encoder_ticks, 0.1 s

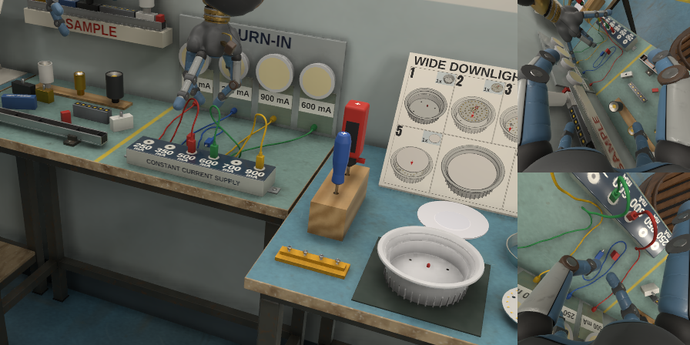R joints 32 63 -92 79 68 -89 -55, 703 -141 900, -13 -3 -99, -23 97 0, 21, tips 0 -20 179, 144 0 159, 0 20 179, -146 0 157. L joints 49 23 -38 106 67 -106 34, 648 213 1066, 16 -73 -67, -97 -25 4, 195, tips 0 110 179, 110 0 179, 0 -110 179, -110 0 179. Torso joints 484. Camera -372 -1094 1476, 71 53 -47, 62 -78 6
2412,2760,998,2941,2819,1039,1421,21,0,-20,179,144,0,159,0,20,179,-146,0,157,2606,2309,1619,3258,2805,839,2435,195,0,110,179,110,0,179,0,-110,179,-110,0,179,484

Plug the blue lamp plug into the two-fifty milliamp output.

2410,2757,997,2934,2817,1043,1418,21,0,-21,179,146,0,158,0,20,179,-146,0,158,2606,2309,1619,3258,2806,839,2435,195,0,110,179,110,0,179,0,-110,179,-110,0,179,483
